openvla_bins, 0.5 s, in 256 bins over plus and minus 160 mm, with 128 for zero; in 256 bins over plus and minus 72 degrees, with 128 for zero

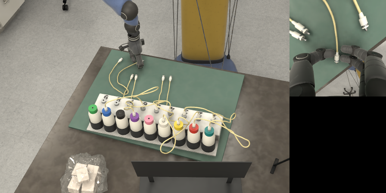R -38 -180 2157, 9 64 77, -32 -71 63, 14, tips 0 -20 158, 15 17 160, -15 17 160. Base. Camera 1548, -8 -64 -77

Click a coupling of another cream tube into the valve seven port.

129 128 128 128 128 128 7 128 133 129 128 124 129 128 128 129 128 128 128
